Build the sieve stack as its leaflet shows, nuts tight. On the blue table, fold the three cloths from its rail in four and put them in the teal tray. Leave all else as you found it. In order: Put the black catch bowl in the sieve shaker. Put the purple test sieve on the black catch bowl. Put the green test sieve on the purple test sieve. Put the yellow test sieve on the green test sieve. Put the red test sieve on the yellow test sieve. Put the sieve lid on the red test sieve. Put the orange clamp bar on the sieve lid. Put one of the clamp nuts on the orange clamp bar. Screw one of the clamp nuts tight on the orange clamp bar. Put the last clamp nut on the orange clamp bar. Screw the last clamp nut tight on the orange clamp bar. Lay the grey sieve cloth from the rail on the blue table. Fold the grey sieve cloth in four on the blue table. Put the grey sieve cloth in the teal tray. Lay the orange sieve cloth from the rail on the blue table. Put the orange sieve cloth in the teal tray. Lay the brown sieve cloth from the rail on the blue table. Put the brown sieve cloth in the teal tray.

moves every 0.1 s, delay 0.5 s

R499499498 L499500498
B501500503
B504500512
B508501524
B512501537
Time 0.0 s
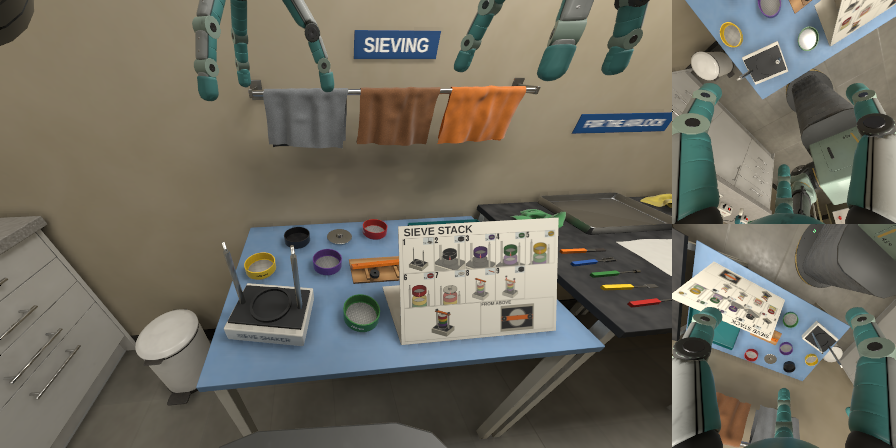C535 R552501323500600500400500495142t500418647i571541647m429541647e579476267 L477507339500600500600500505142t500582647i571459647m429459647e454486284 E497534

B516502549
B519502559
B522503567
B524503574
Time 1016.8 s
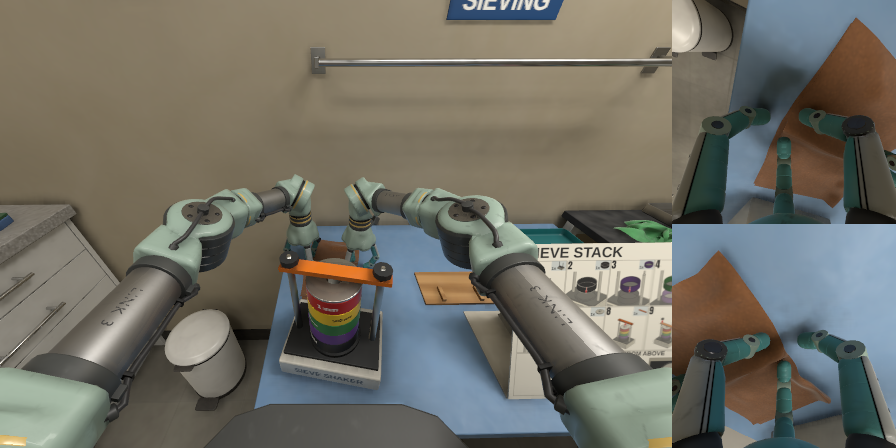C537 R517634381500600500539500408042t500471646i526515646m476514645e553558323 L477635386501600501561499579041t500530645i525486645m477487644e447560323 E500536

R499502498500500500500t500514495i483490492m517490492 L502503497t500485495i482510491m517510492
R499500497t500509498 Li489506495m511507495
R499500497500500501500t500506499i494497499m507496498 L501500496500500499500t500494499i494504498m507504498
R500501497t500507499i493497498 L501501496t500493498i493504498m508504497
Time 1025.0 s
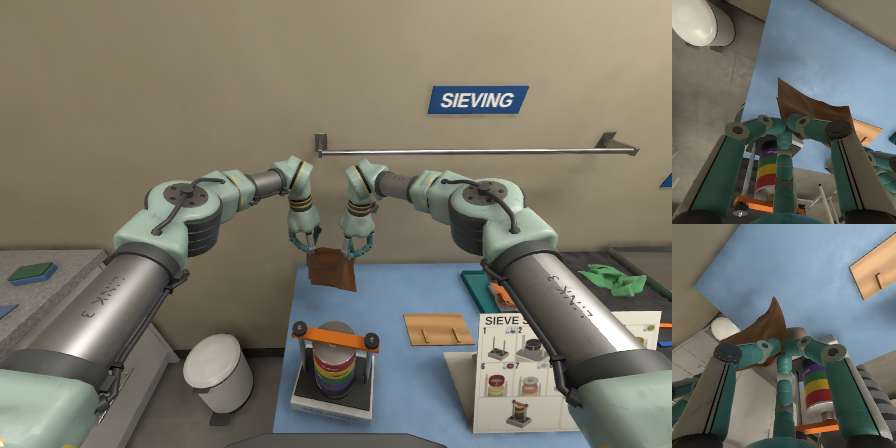C537 R514623381494600501538503408004t500488644i508503642m493505643e556551322 L480623385506600499560497580001t500512645i505496642m494497642e445552322 E500536

R500498497
hold
hold
hold
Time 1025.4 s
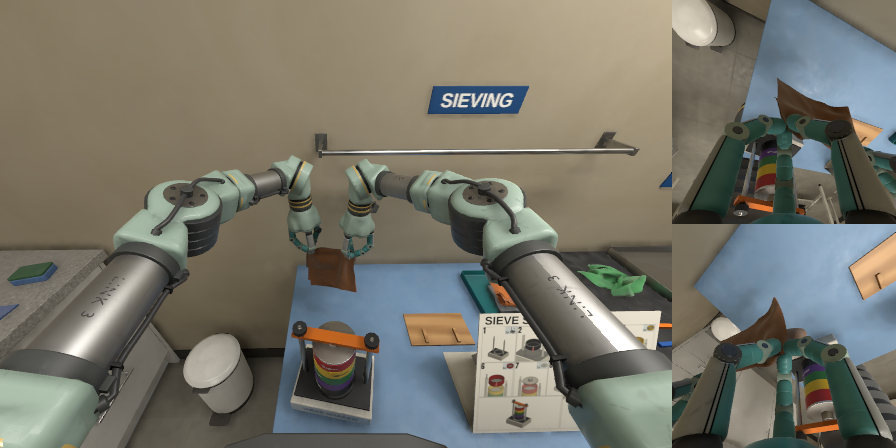C537 R514623381494600501538503408004t500488644i508503642m493505643e556551322 L480623385506600500560496580001t500512645i505496642m494497642e445552322 E500536

hold
R501499498501499500500 L500499498502500500500
R501500499503499500500 L501500498503500500500
R502501501506499500500 L501501500506500500500
R503502502508500499500 L502502501507499499500
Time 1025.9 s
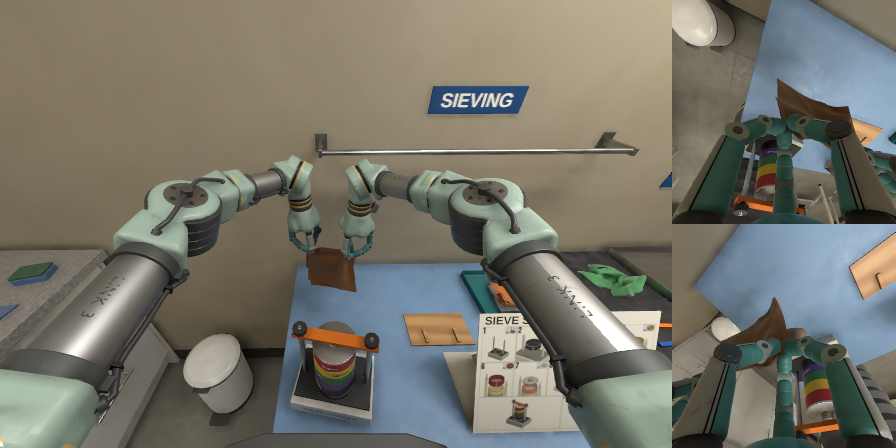C537 R514623381494600501538503408004t500488644i508503642m493505643e556551322 L480623385506600499560497580001t500512645i505496642m494497642e445552322 E500536

R504503504510499499500 L502503502510499499500
R504504505511499499500 L503504503511499498500
R504504506512499499500 L503504503513499498500
R505505506513499499500 L504505504513499498500
R505505506513499499500 L504505504513498499500
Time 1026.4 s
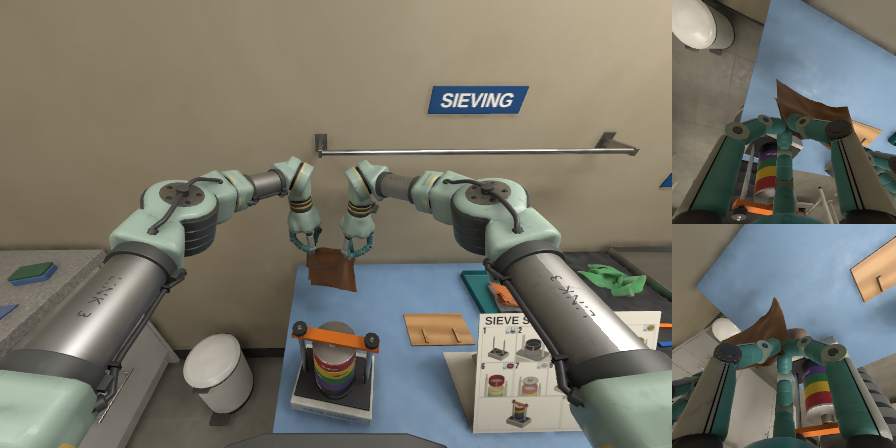C537 R514624381494600505539507408004t500488644i508503642m493505643e559550321 L481623385506600504561493579001t500512645i505496642m494497642e442551322 E500536

R505506506513499499500 L505506504513498499500
R505506506513499499500 L505506504513498498500
R505506506513498499500 L505506504513499498500
R505506506513498499500 L504506505513499498500
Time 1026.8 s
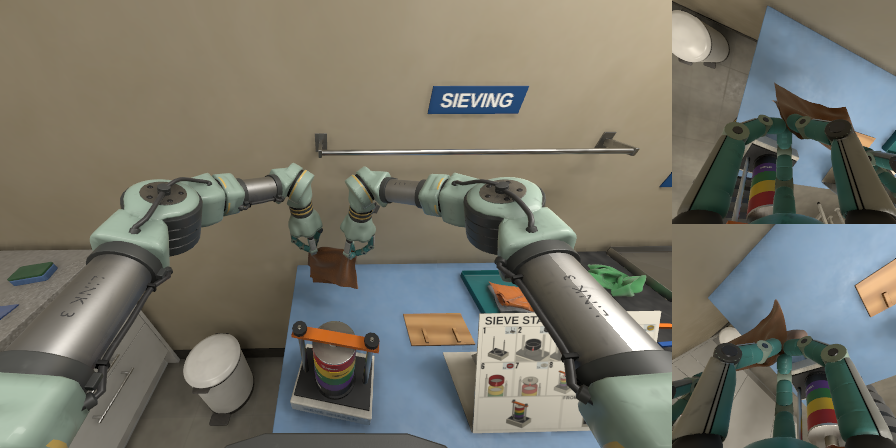C537 R515625384496598518540518410004t500488644i508503642m493505643e564550321 L482625388508598517559482578001t500512645i505496642m494497642e435551321 E500536

R505507506513498499500 L505506505513499499500
R504507506513499499500 L505507504513499499500
R505507507513499499500 L506507504513499499500
R505507507514499499500 L505508504513499499500
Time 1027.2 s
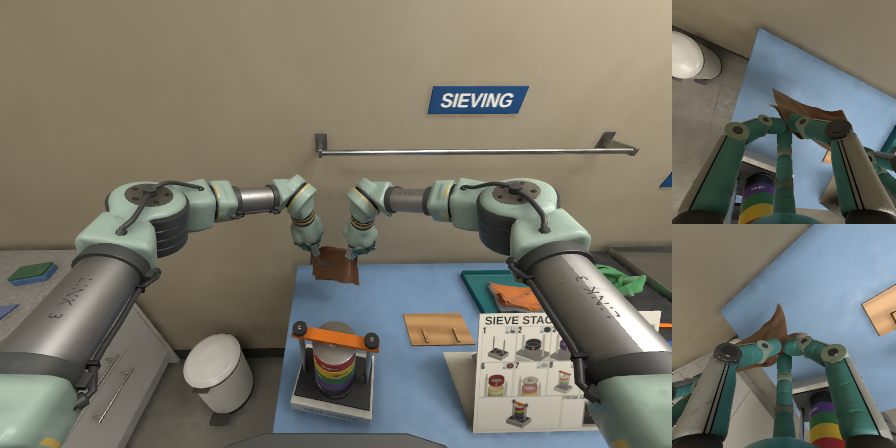C537 R517628388497594533542531415004t500488644i508503642m493505643e568551321 L484628390509594532557469576001t500512645i505496642m494497642e432552321 E500536

R506507507514498499500 L505508505514499499500
R506508506514498499500 L505508505514498499500
R506508506513498499500 L505508505513498499500
R505508505512499500500 L505507504512499499500
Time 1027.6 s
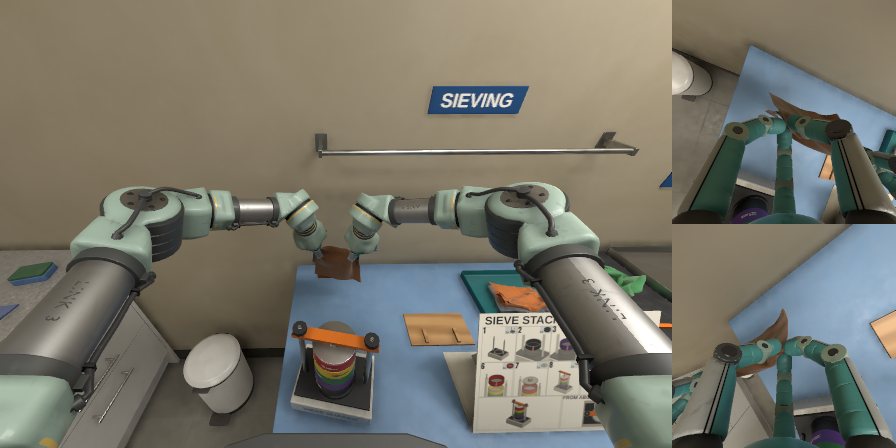C537 R519631391497588547544543421004t500488644i508504642m493505643e571553320 L485630393510588546556457571001t500513645i505496642m494497642e430554321 E500536

R504506505510499500500 L505506503510499499500
R503505503508499500500 L504504501508499499500
R502502502506499500500 L503503501506499500500
R501501500 L501501500504500500500
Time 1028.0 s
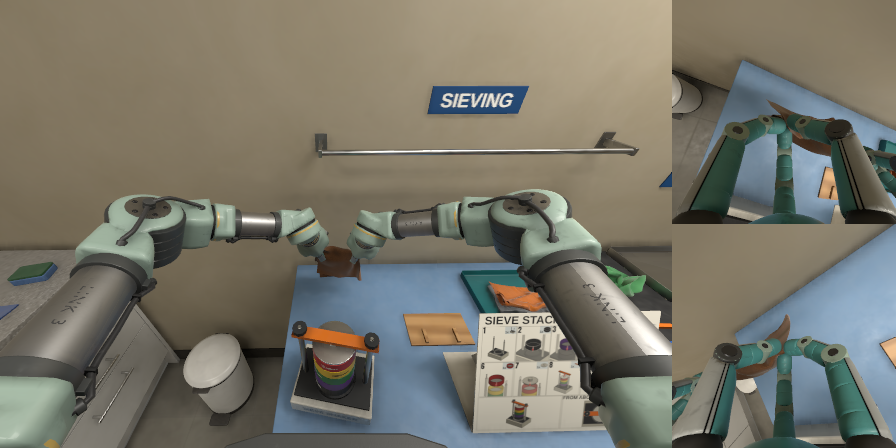C537 R521633394497580560546555430004t500488644i508504642m493505643e574556320 L487633396510579560554445564001t500513645i505496642m494497642e430559321 E500536

L501500499
hold
R500498499
hold
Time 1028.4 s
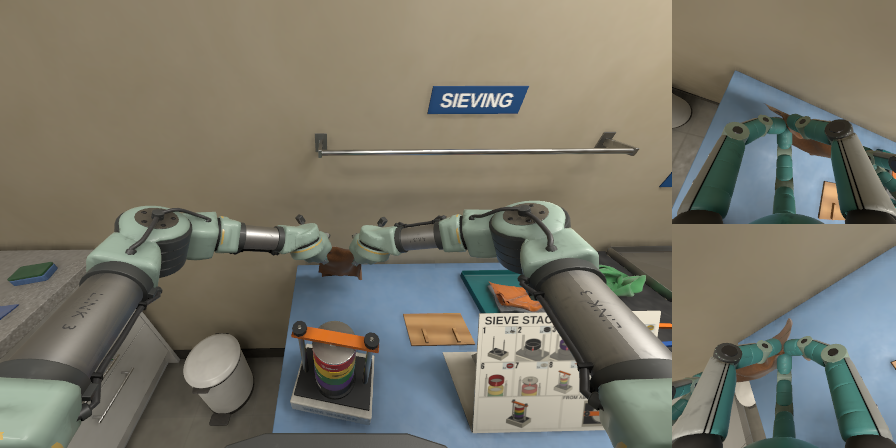C537 R522636396497572569547562437004t500488644i508504642m493505643e575560320 L488635398510572569552438558001t500513645i505496642m494497642e430563321 E500536

hold
hold
hold
hold
hold
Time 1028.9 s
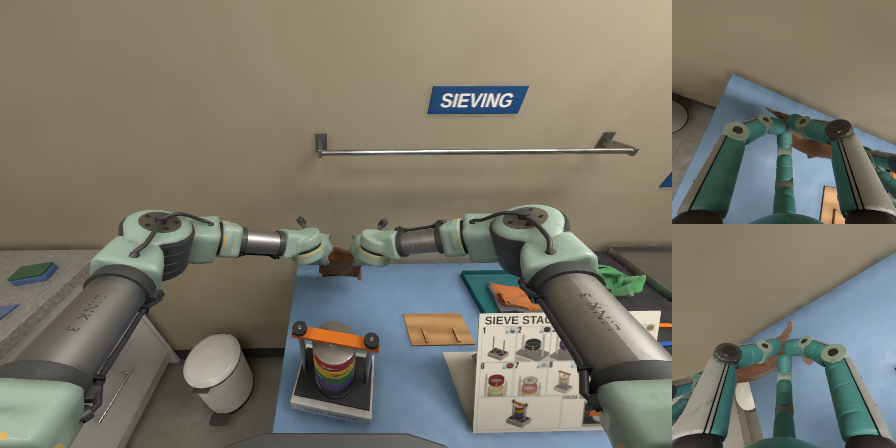C537 R522636397496571571547564439004t500488644i508504642m493505643e576561320 L489636398510570570553436556001t500513645i505496642m494497642e430563321 E500536

B500499500
B500495500
B500488500
B500481501
B500475501
B500469501
B500463500
B500458501
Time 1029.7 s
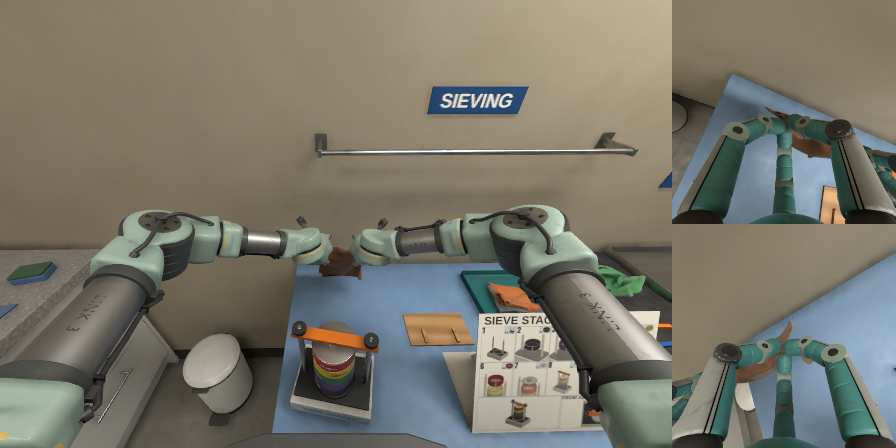C537 R523636397497571571547563439004t500488644i508504642m493505643e577561320 L490636398510570570552436556001t500513645i505496642m494497642e432563321 E500536

B500453501
B500448501
B500443501
B500440502
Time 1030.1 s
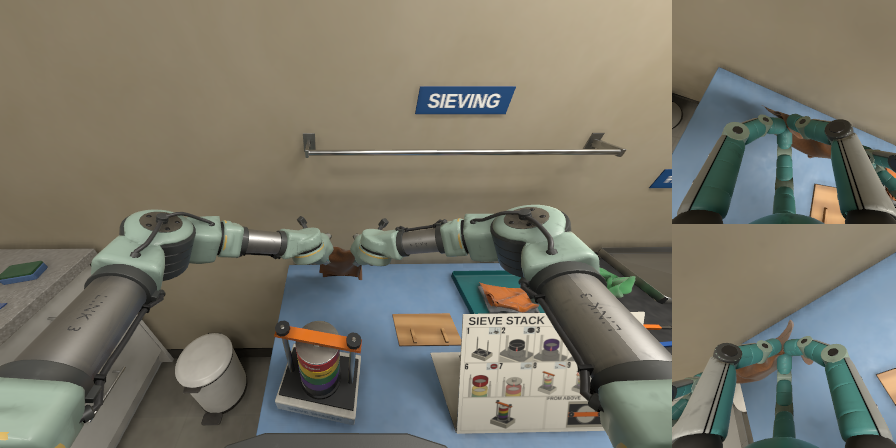C537 R523636397496571571547563439004t500488644i508504642m493505643e577561319 L490636398510570570553436556001t500513645i505496642m494497642e431563321 E500536

B500436502
B499433501
B499431501
B500430502
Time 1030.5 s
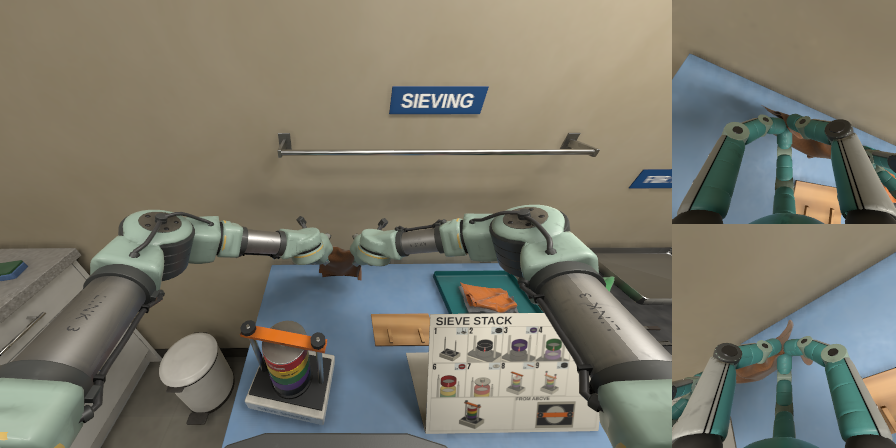C537 R522636397497571571547563439004t500488644i508504642m493505643e577561320 L489636398510570570553436556001t500513645i505496642m494497642e431563321 E500536

B500429502
B500428502
B500428501
B500429501
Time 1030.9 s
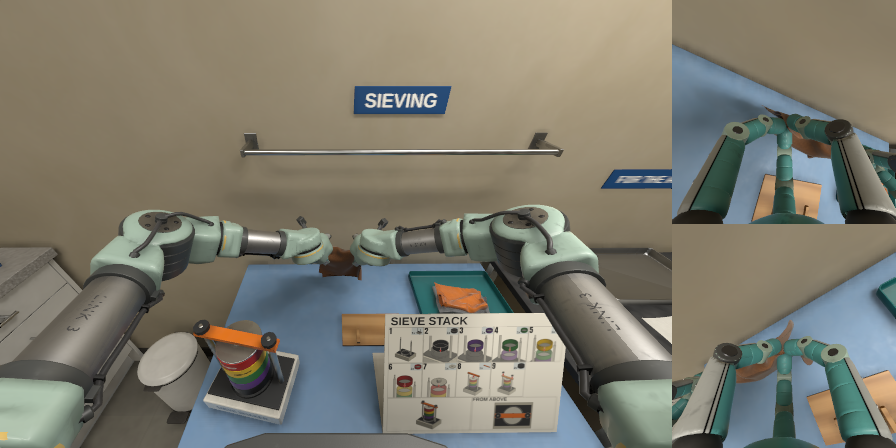C537 R522636397496571570547563439004t500488644i508504642m493505643e576561319 L489636398510570570553436556001t500513645i505496642m494497642e431563320 E500536

B500430501
B500432502
B500434502
B499437502
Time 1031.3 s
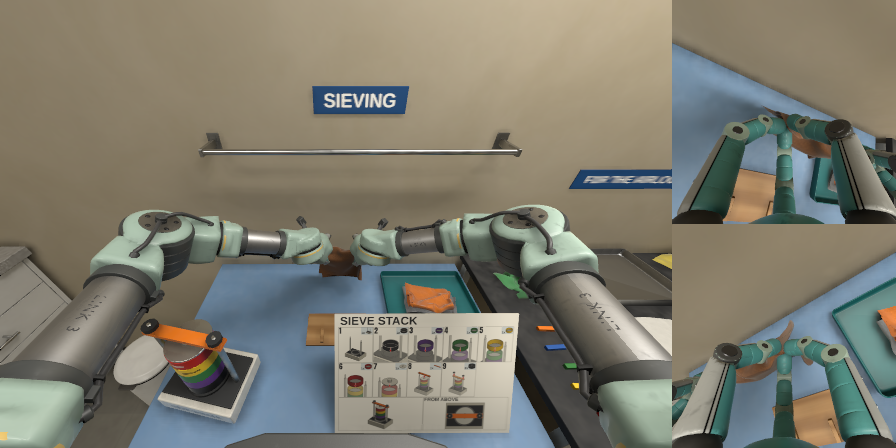C537 R522636397496571571547563439004t500488644i508504642m493505643e576561320 L489636398510570570553436556001t500513645i505496642m494497642e430563321 E500536

B500441501
B500445501
B500450501
B500454501
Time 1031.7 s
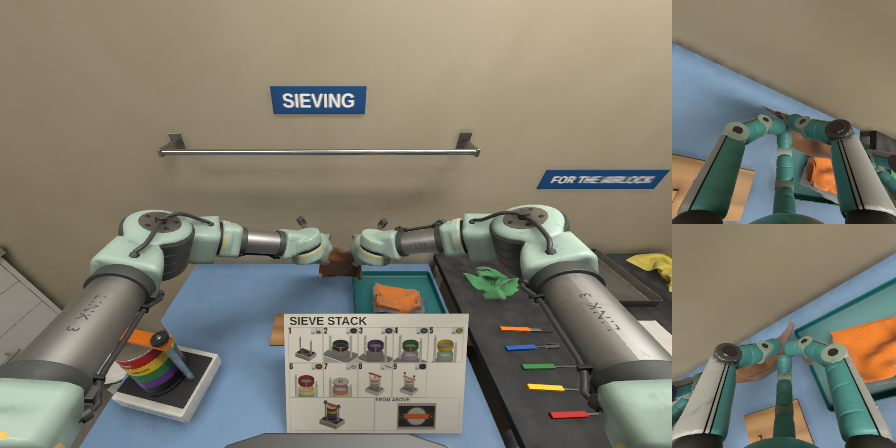C537 R522636397496571571547564439004t500488644i508504642m493505643e575561320 L489636398510570570553436556001t500513645i505496642m494497642e430563321 E500536

B500460501
B500465501
B500472501
B500478501
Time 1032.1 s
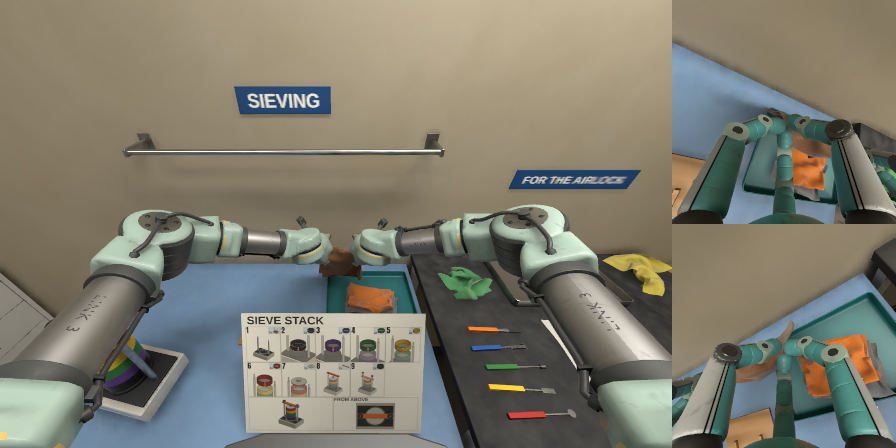C537 R522636397496571571547564439004t500488644i508504642m493505643e575561320 L489636398510570570553436556001t500513645i505496642m494497642e429563321 E500536

B499484500
B500490500
hold
hold
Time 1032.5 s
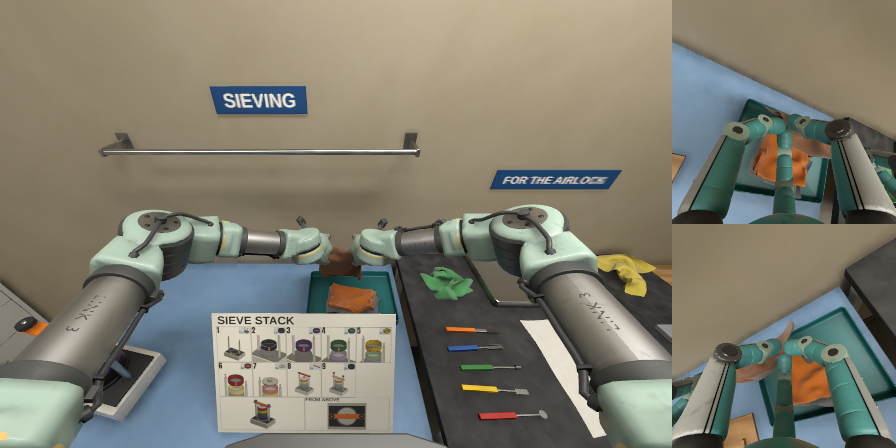C537 R521636397496571571547564439004t500488644i508504642m493505643e574561320 L488636398510570570553436556001t500513645i505496642m494497642e429563321 E500536

hold
hold
hold
L501498498
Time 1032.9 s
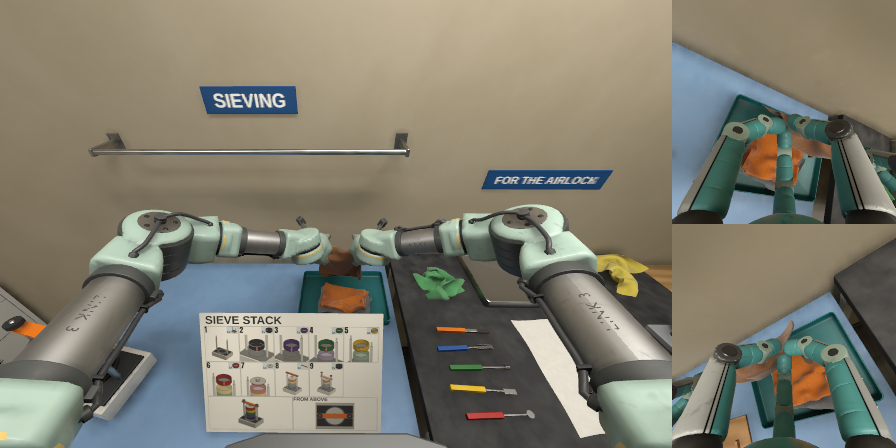C537 R521636397496571571547564439004t500488644i508504642m493505643e574561320 L488636398510570571553436556001t500513645i505496642m494497642e429563321 E500536

hold
hold
hold
hold
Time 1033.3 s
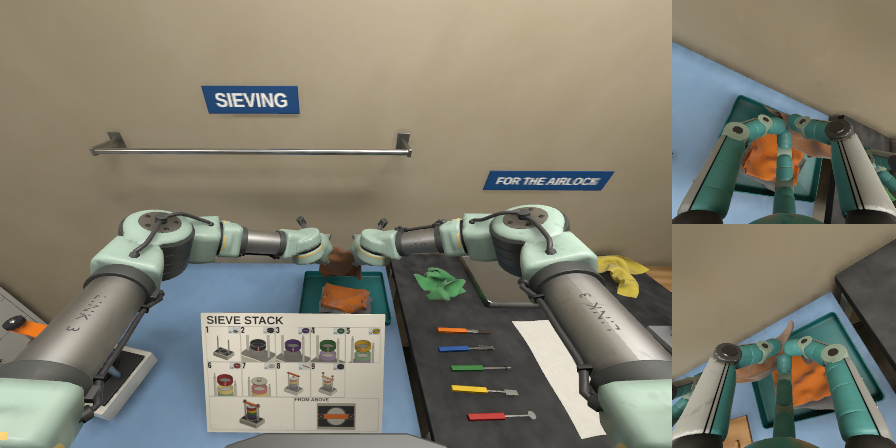C537 R522636397496571570547563439004t500488644i508504642m493505643e576561319 L489636398510570570553436556001t500513645i505496642m494497642e431563320 E500536

hold
hold
hold
R501500500 L501500500
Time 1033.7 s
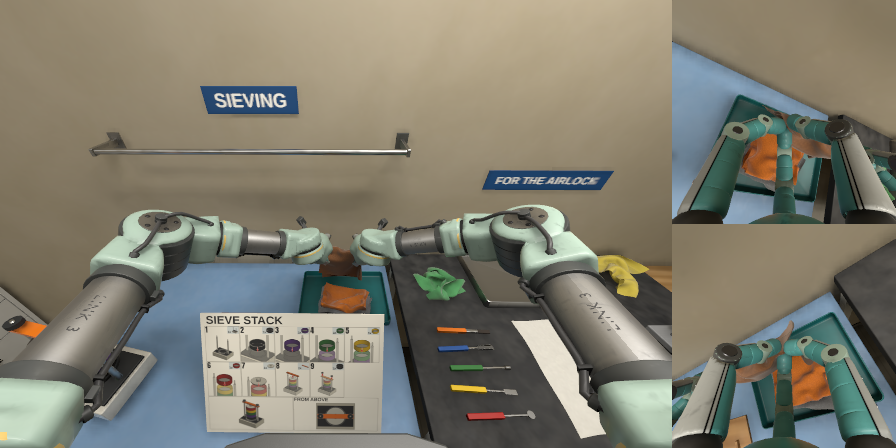C537 R522636397496571571547564439004t500488644i508504642m493505643e575561320 L489636398510570570553436556001t500513645i505496642m494497642e430563321 E500536

R502502503 L502502503
R503505506 L503505506
R504507508501501500500 L504507508501500500500
R505510510 L504510510
R505512511502501499500 L505512511
R505514511 L505514512501501500500
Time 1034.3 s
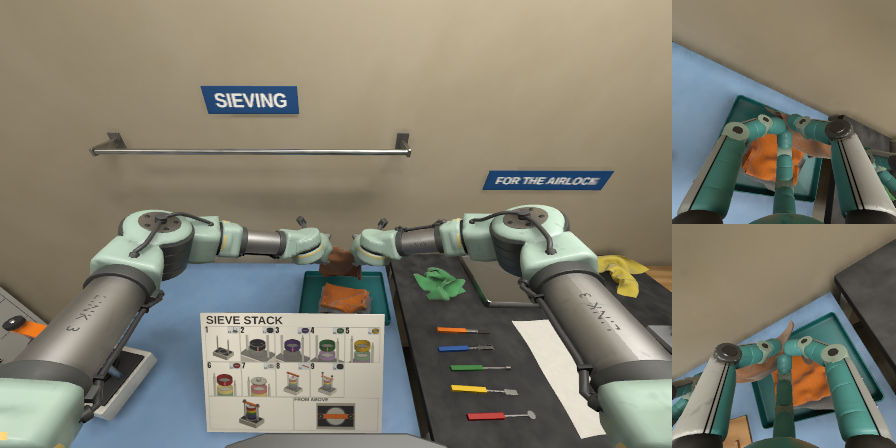C537 R522636397496571571547564439004t500488644i508504642m493505643e575561320 L489636398510570570553436556001t500513645i505496642m494497642e431564321 E500536

R504515510502501499500 L505514511
R504516509 L504516510
R504516508 L504516509502500499500
R504517507501501500500 L503517508
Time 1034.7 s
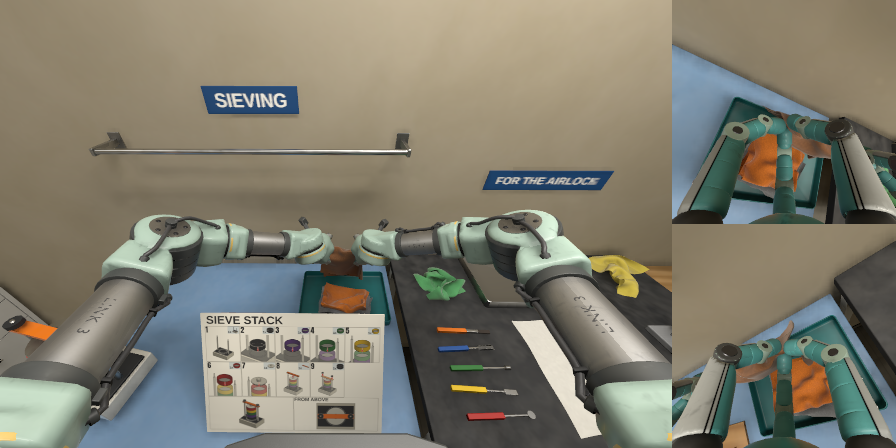C537 R524640401497570571547564439004t500488644i508504642m493505643e574565320 L490639402510570571553436556001t500513645i505496642m494497642e435568321 E500536

R503518506 L503517507502501500500
R502517504502501500500 L502516505
R502515502 L501516503501501500500
R501513499501501500500 L500513500
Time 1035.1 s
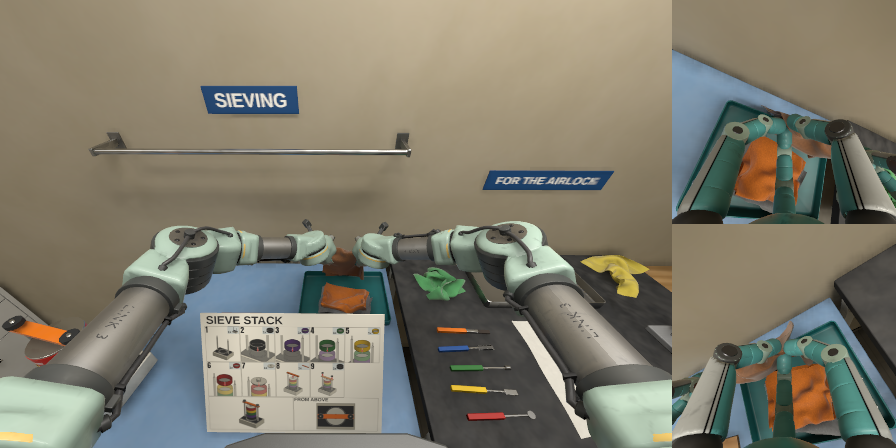C537 R525645405498569572547564439004t500488644i508504642m493505643e571571319 L492645406510570571553436555001t500513645i505496642m494497642e440574320 E500536

R500510497 L500511497
R499508495 L500508494500500500500
R500507494499500500500 L499508492499500500500
R500507492 L499506491
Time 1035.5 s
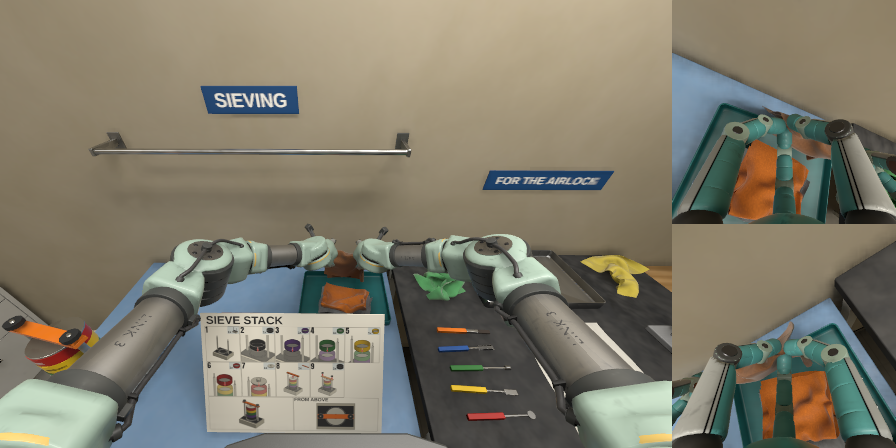C537 R526652407499569573546565439004t500488644i508504642m493505643e568577319 L493652409511568572554435554001t500513645i505496642m494497642e445580319 E500536

R500506491 L499506491499500500500
R500505490498500500500 L499505491499500500500
R500505491 L499505490498500500500
R499504490497500500500 L499504489497500500500
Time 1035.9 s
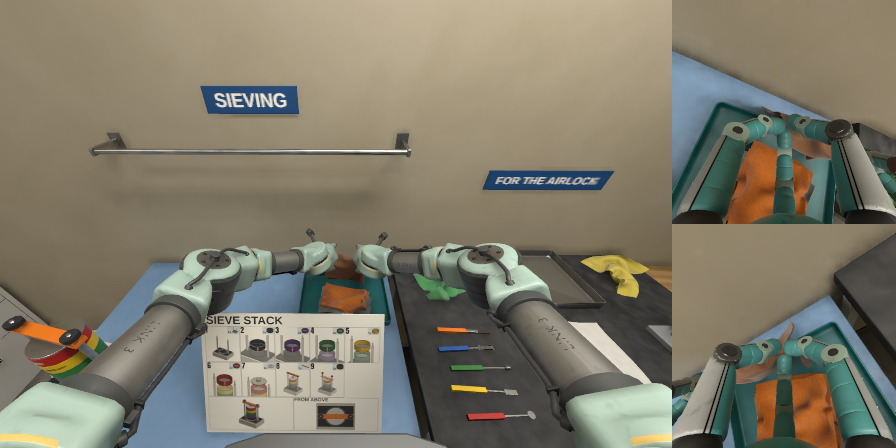C537 R526656407500568573545565439004t500488644i508504642m493505643e567580318 L493656409511568572554435553001t500513645i505496642m494497642e446583318 E500536

R499504489497500500500 L499504489497500500500
R499503488497500500500 L499503489497500501500
R500503488497500500500e498499501 L499503488497500501500
R500503488497500500500 L499502487497500500500
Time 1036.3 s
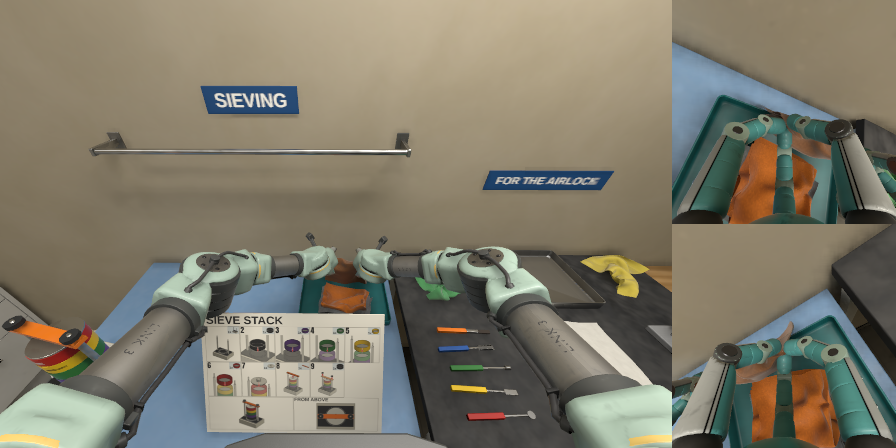C537 R527659405499570572545564438004t500488644i508504642m493505643e568581318 L493659407511569571554435554001t500513645i505496642m494497642e444584318 E500536

R500502487497500501500 L498502486497500500500
R499501488497500501500 L499501487
R499500489 L499500488498500500500
R500500491 L499500491
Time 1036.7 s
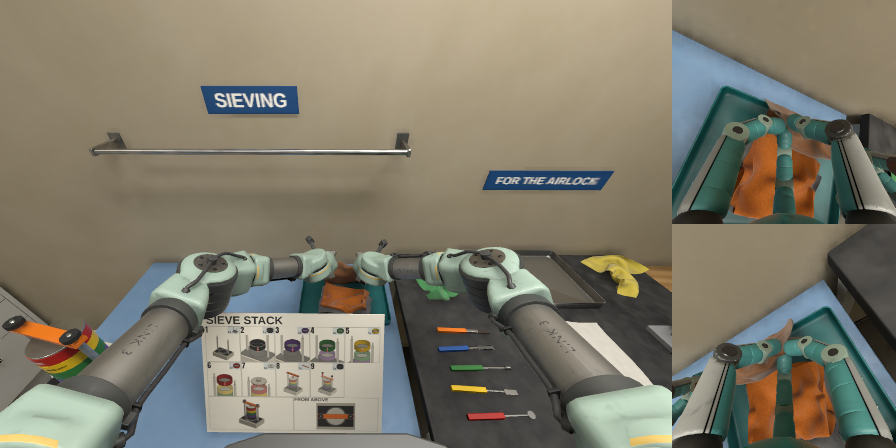C537 R526661402499572569545562436004t500488644i508504642m493505643e569580318 L493661404511572569554438557001t500513645i505496642m494497642e443584318 E500536

R500500492499500500500 L499499493499500500500
L500499495
hold
R500498498
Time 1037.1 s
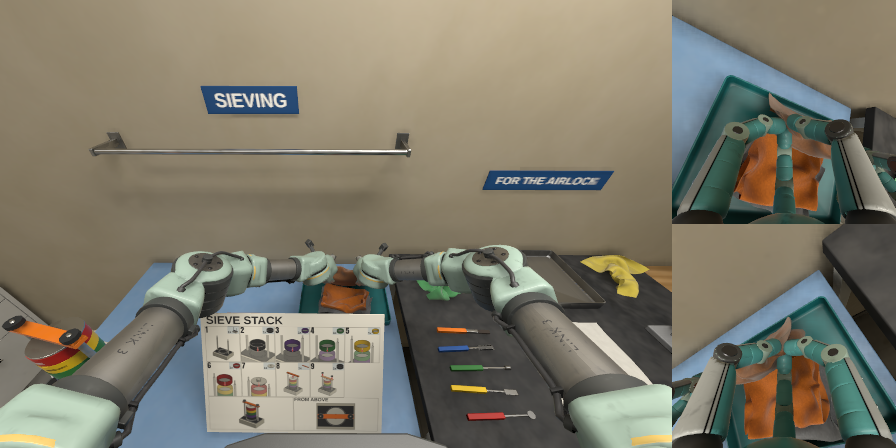C537 R526662398499574567545560434004t500488644i508504642m493505643e571579318 L493662400511574566554439558001t500513645i505496642m494497642e441583318 E500536

hold
hold
hold
hold
